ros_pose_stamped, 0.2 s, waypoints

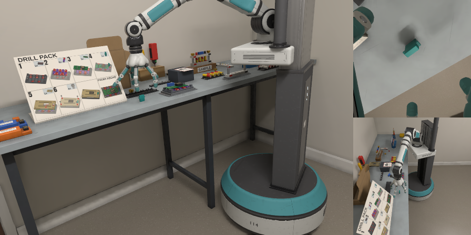R 490 526 903, 0 0 -100, -92 39 0, 142, tips 0 -78 147, 112 -36 130, 46 64 147, -46 64 147, -113 -37 129. Base. Camera -376 1472 1183, 54 -77 -34, -83 -55 -8
pose: {position: {x: 0.4904, y: 0.5258, z: 0.9034}, orientation: {x: -0.552, y: 0.834, z: -0.001, w: 0.000}}
gripper: {position: 0.1416}
thumb: {thumb_x: 0.0000, thumb_y: -0.0784, thumb_z: 0.1469}
index: {index_x: 0.1121, index_y: -0.0364, index_z: 0.1297}
middle: {middle_x: 0.0464, middle_y: 0.0640, middle_z: 0.1467}
ring: {ring_x: -0.0464, ring_y: 0.0638, ring_z: 0.1467}
little: {little_x: -0.1130, little_y: -0.0366, little_z: 0.1291}
base: {forward: 0.0000, left: 0.0000, turn_left: 0.000}

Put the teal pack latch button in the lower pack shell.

pose: {position: {x: 0.4901, y: 0.5258, z: 0.9034}, orientation: {x: -0.552, y: 0.834, z: 0.000, w: 0.001}}
gripper: {position: 0.1581}
thumb: {thumb_x: 0.0000, thumb_y: -0.0894, thumb_z: 0.1469}
index: {index_x: 0.1124, index_y: -0.0364, index_z: 0.1294}
middle: {middle_x: 0.0514, middle_y: 0.0700, middle_z: 0.1477}
ring: {ring_x: -0.0524, ring_y: 0.0728, ring_z: 0.1467}
little: {little_x: -0.1122, little_y: -0.0364, little_z: 0.1293}
base: {forward: 0.0001, left: 0.0000, turn_left: 0.000}
